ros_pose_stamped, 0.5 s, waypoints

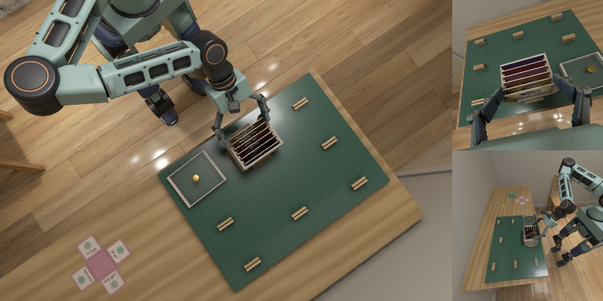R 500 -28 130, 59 -10 -80, -16 -99 0, 119. Base. Camera 597 -192 1070, -10 9 -99, 69 73 0
pose: {position: {x: 0.4999, y: -0.0279, z: 0.1303}, orientation: {x: 0.945, y: -0.074, z: 0.317, w: 0.026}}
gripper: {position: 0.1194}
base: {forward: 0.0000, left: 0.0000, turn_left: 0.000}

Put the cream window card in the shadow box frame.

pose: {position: {x: 0.5007, y: -0.0286, z: 0.1296}, orientation: {x: 0.945, y: -0.074, z: 0.316, w: 0.026}}
gripper: {position: 0.1380}
base: {forward: 0.0000, left: -0.0002, turn_left: 0.000}
